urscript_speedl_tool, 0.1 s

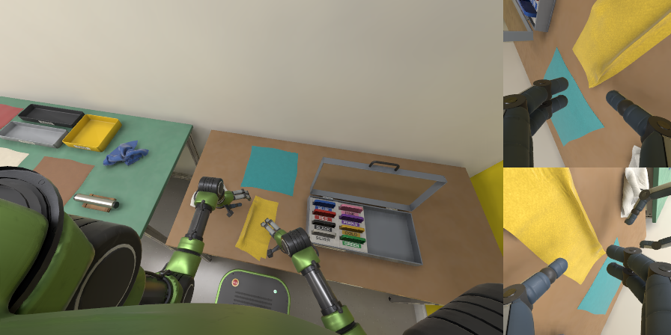R 73 877 241, -45 67 59, -48 -74 48, 45, tips 0 -32 145, 12 30 147, -12 31 147. L -39 877 369, 69 69 23, -63 72 -29, 44, tips 0 31 146, 12 -30 147, -12 -30 147. Base. Camera 1825, 0 85 53, 100 0 0

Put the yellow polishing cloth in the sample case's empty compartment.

speedl(in_tool([-0.016, -0.006, 0.000, 0.00, 0.23, -0.57]), a=5) # right
rq_move(164) # right
set_thumb([0.000, 0.000, 0.000]) # right
set_index([0.000, 0.000, 0.000]) # right
set_middle([0.000, 0.000, 0.000]) # right
speedl(in_tool([0.017, 0.005, 0.003, -0.02, 0.19, 0.57]), a=5) # left
rq_move(165) # left
set_thumb([0.000, 0.000, 0.000]) # left
set_index([0.000, 0.000, 0.000]) # left
set_middle([0.000, 0.000, 0.000]) # left
set_base([0.000, 0.000, 0.00])
